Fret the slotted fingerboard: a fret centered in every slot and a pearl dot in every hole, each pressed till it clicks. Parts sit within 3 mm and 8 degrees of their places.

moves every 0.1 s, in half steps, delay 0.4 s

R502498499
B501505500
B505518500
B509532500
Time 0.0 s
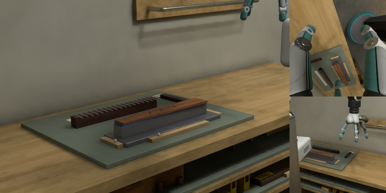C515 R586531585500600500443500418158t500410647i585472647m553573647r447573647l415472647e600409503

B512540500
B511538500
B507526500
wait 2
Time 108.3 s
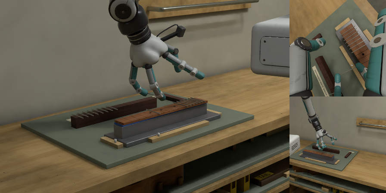C515 R512573568539586534435552445101t500442647i613463629m535547647r465547647l389465632e535440507

R529508487
R516512492
R508516498
hold
hold
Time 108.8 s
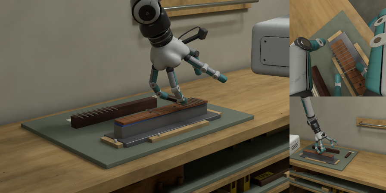C515 R524575562539586534435552445101t500442647i613463629m535547647r465548647l387464629e540434506

hold
hold
hold
R499502498
R498506497500502500500
R500508496
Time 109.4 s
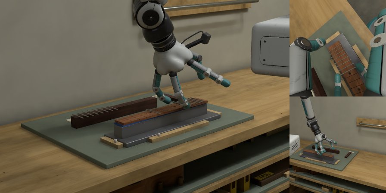C515 R526577562539586534435552445101t500442647i613463629m535547647r465548647l387464629e540435507

R502506499t500498500m501502500r499501500
Rt500495500m503504500r498503500
hold
Rr498503500
hold
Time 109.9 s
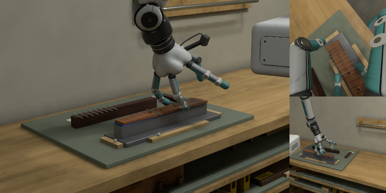C515 R525579561540586533434552445101t500442647i613463629m535547647r465548647l387464629e539436507

R502496499
R502492499
R502486499
R500482500
R489482505
R474482511502500499500
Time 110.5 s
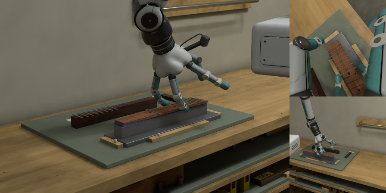C515 R525579561540586533434552445110t500437647i613463629m537551647r463551647l387464629e539436507

R459486518
R448488522502500499500
R440492528502500496500
R432494530
R427498531503498498500
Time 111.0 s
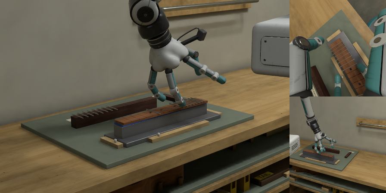C515 R522575562540585534434552446110t500437647i613463629m537551647r463551647l387464629e539435506

R426498532503498498500
R428498532
R430500531502500499500
R437506527503500498500
R445514525
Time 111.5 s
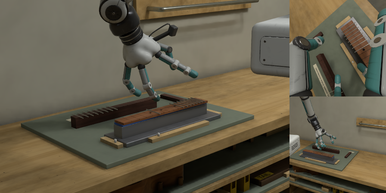C515 R504573570542584535436555446110t500437647i613463629m537551647r463551647l387464629e532444507

R456524520502498499500
R467530515
R484528508
R495520503
R503510501
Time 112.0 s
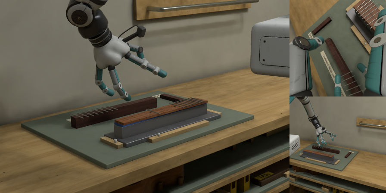C515 R486575578544582537437557447110t500437647i613463629m537551647r463551647l387464629e523459509

hold
hold
hold
R502502499502500499500
R502504499
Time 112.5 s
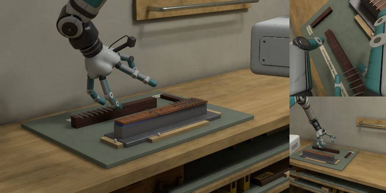C515 R481581580544582537438558447110t500437647i613463629m537551647r463551647l387464629e520468510

R503506501
R503506501t500502500m499499500r501499500
R504506500498500504500t500503500m498498500r502498500l500500501
R504504500495500508500t500510500i498501502m495493500r505493500l504501503
R506504501492500510500t500502500i499500500m499498500r501498500l501500500
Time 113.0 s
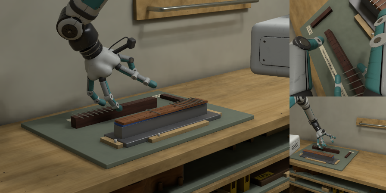C515 R481582580545581538438559448110t500437647i613463629m537551647r463551647l387464629e520468510

R503504501492500510500t500503500m498497500r502497500
R503504501494500506500t500498500i501499499m500501500r500501500l498499498
R503504501l496498496
R503504501
Rl497499498
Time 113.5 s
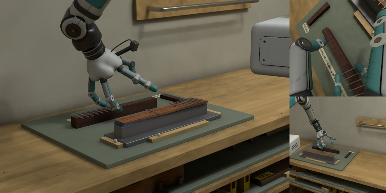C515 R481584580541584535436554446099t500443647i612464630m534547647r466547647l391465633e521467511

R502496499l496499496
R503492498
R504490500
R504484500
R514470496
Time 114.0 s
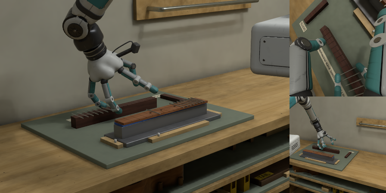C515 R481585580539586533434551444101t500442647i613463629m535548647r466547647l390464632e522468512

R524460490
R536460482
R546466479
R554476476
R559484473
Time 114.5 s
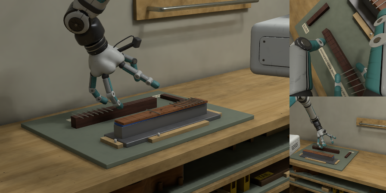C515 R482580579539586533434551444101t500442647i613463629m535548647r466548647l387463629e523464511

R561492470
R563496468
R566498469
R567498471
R565500472
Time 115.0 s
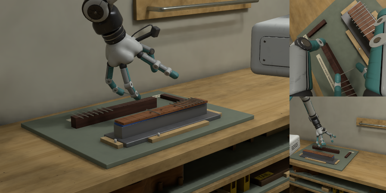C515 R495574573539586533434551444101t500442647i613463629m535548647r466548647l387463629e529449508

R560500472
R554502474
R547502478
R540504480
R529506487
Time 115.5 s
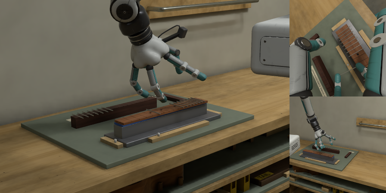C515 R512574564539586533434551444101t500442647i613463629m535548647r466548647l387463629e535439506

R519512493
R508516498
R502512499
hold
hold
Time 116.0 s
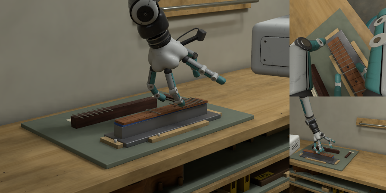C515 R523575559539586533434551444101t500442647i613463629m535548647r466548647l387463629e539434505

hold
R499502498
R498506497
R499506498
R500504500t500498500m501501500r499501500
R503502501t500495500m502503500r497503500
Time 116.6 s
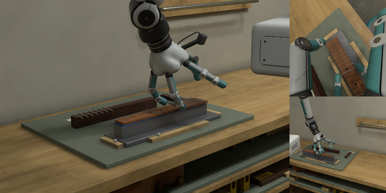C515 R523577559539586533434551444101t500442647i613463629m535548647r466548647l387463629e538436505

Rm503503500
Rm502503500r498503500
Rm501501500
R502496499
R502492499
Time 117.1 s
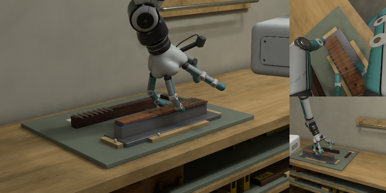C515 R522579559539586533434551444104t500440647i613463629m535549647r465548647l387463629e537437506

R502486499
R501482502
R490482506
R474482511502500499500
R458484516
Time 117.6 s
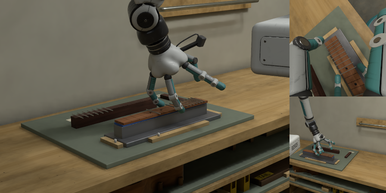C515 R522579559539586533434551444110t500437647i613463629m537551647r463551647l387463629e538436505

R447488521502500496500
R439492526
R431496528503500498500
R427496531503500498500
R426498532503500498500
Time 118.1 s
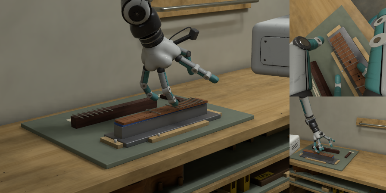C515 R518574561539586534435552445110t500437647i613463629m537551647r463551647l387463629e537436504

R427498531503500498500
R431500528
R437506527502500499500
R445514525503500498500
R456524520
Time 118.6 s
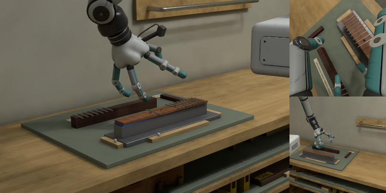C515 R497573569542583536436555446110t500437647i613463629m537551647r463551647l387463629e529447506

R467530515
R484528508
R497520502
R503510501
hold
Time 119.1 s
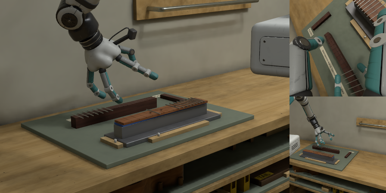C515 R480576576544582537438558447110t500437647i613463629m537551647r463551647l387463629e521463508

hold
hold
R502500499
R502504499502500499500
R503506501
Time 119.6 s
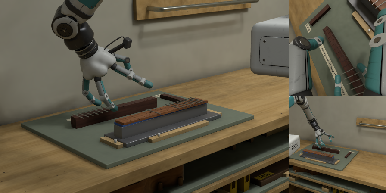C515 R478581577544582537437558447110t500437647i613463629m537551647r463551647l387463629e519468509

R503506501500500500500t500502500m499499500r501499500
R503504501498500504500t500503500m498498500r502498500l501500501
R503504501494500506500t500510500i498501502m495493500r505493500l504501503
R504504502492500510500t500502500i500501500m499498500r501498500l500500501
R504504502490500511500t500504500m497496500r503496500
R504504500t500498500i501500499m500501500r500501500
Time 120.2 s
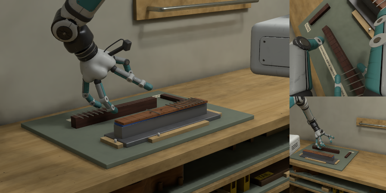C515 R478583577544581538438558448110t500437647i613463629m537551647r463551647l387463629e519470509

R504506500i501499499
hold
hold
hold
R503494501
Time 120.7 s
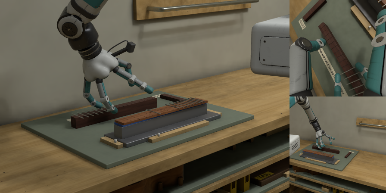C515 R478585577539586533434551444099t500443647i612464630m534546647r466547647l388463629e520468511

R503490501
R506484499
R515470493
R524458490
R536460482
R546468479
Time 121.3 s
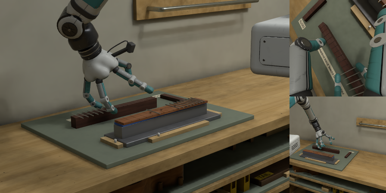C515 R478584577539586533434551444101t500442647i613463629m535547647r466548647l388463629e520468511

R554476476
R557484474
R562492471498500501500
R567496471
R567496471
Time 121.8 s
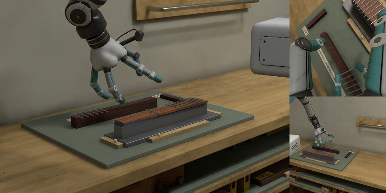C515 R485576574539586533434551444101t500442647i613463629m535547647r466548647l388463629e525455508

R566498469
R564500470
R560500472
R554500474
R547502478
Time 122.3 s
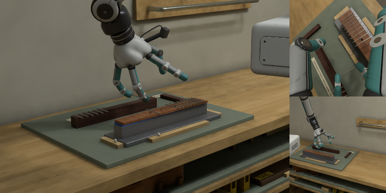C515 R501574566538587532434550444101t500442647i613463629m535547647r466548647l388463629e532442506

R539506483
R530506488
R518512491
R508516498
hold
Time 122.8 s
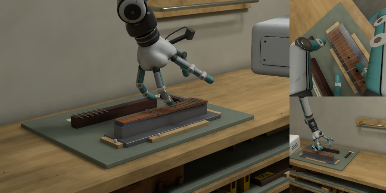C515 R516574559538587532434550444101t500442647i613463629m535547647r466548647l388463629e537435503

R500502500
R502498499
hold
hold
hold
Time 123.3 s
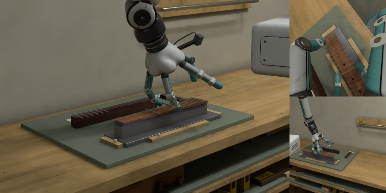C515 R520577557538587532434550444101t500442647i613463629m535547647r466548647l388463629e537436504

R501502497500502500500
R500506496500504500500
R501506497
R502506499t500498500m501502500r499501500
Rt500495500m502504500r497503500
hold
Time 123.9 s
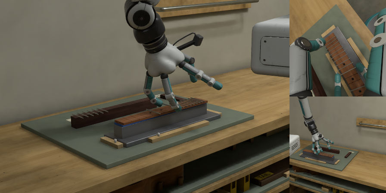C515 R520578556539587532433550445101t500442647i613463629m535547647r466548647l388463629e537436504

Rm502502500
hold
R503496501r500501500
R503492501
R503486501
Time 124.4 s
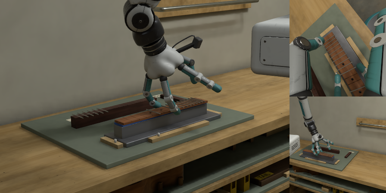C515 R519579556539587532433550445109t500437647i613463629m537551647r463550647l388463629e536437504

R500482500
R489482505
R474482511502500499500
R458484519
R446488524502498496500
R439492526502498496500
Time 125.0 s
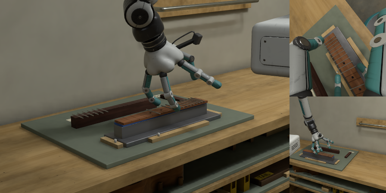C515 R519576556539587531433550445110t500437647i613463629m537550647r463551647l388463629e537435504

R431494528503500498500
R427496531503500498500
R424498530503498498500
R426498529503498498500
R429500530503498498500
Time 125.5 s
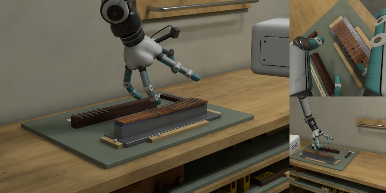C515 R505573562541585533435553446110t500437647i613463629m537550647r463551647l388463629e533440504

R435506528503500498500
R443514526503500498500
R456524520503498498500
R467530515
R484528508
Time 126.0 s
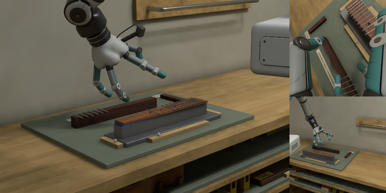C515 R484573570543583536437556447110t500437647i613463629m537550647r463551647l388463629e524453505

R497520502
R503510501
hold
hold
R503500501502500499500
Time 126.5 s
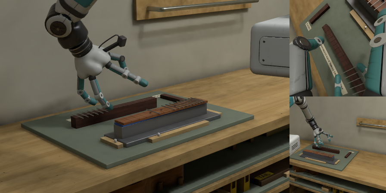C515 R475580574545581537438558447110t500437647i613463629m537550647r463551647l388463629e518469507

R502504499
R502506499502500499500
R503506501500500500500t500501500m499499500r501499500
R504506500497500502500t500502500r501498500
R504506500494500506500t500509500i498501502m495494500r505493500l503501503
R503504501492500510500t500502500i500501500m498498500r501498500l499500500
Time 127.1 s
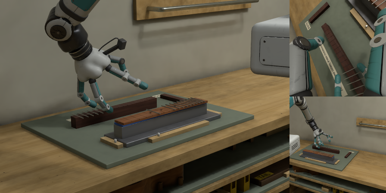C515 R475581575545581538438559448110t500437647i613463629m537550647r463551647l388463629e517471507

R504504502493500511500t500502500i500500499m498498500r502498500
R506504501495500508500i501500499r500501500
R504504500i501499499
hold
hold
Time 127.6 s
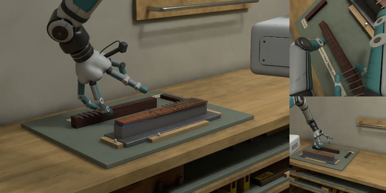C515 R475584574543583536437556446101t500442647i612463630m535548647r466547647l388463630e518470508

hold
R503494501
R503488501
R504484500
R513472494
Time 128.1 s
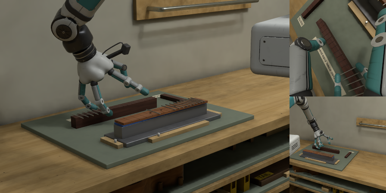C515 R475585574539586534435552445101t500441647i613463629m534547647r465547647l388464630e519469509

R526460489
R537458484
R546466479
R554476476
R559484473m500500499
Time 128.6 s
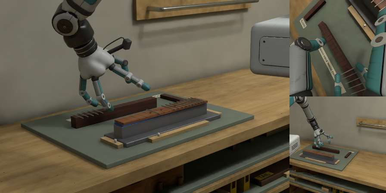C515 R476580574539586534435552445101t500441647i613463629m534547647r465547647l388464630e520466508

R562492471
R565496472
R567498471
R567498468m500500501
R564498470
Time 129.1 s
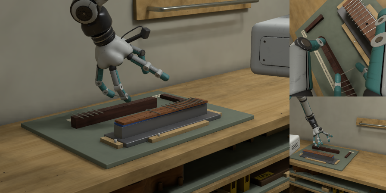C515 R488574568539586534435551445101t500441647i613463629m534547647r465547647l388464630e526450505

R560500472
R555502475
R549502477
R539504483
R529508487
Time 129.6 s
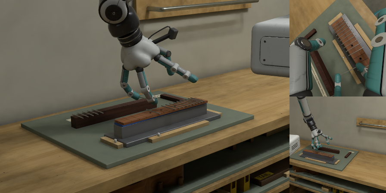C515 R506574559539586534434551445102t500441647i613463629m535548647r466548647l388464630e532439503

R517512494
R508514498
R503510501
hold
hold
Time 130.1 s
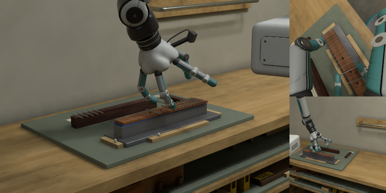C515 R516575554539586534435551445102t500441647i613463629m535547647r466548647l388464630e536435501

hold
R501502497500502500500
R498506497500504500500
R499508498
R502506499t500498500m501502500r499502500
Rt500496500m502504500r497503500
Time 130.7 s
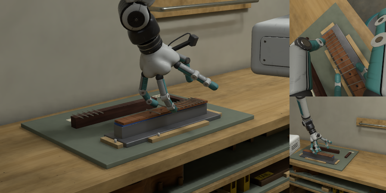C515 R517577554539586534435552445102t500441647i613463629m535547647r466548647l388464630e535436502

hold
Rr498502500
hold
R503496501
R503492501
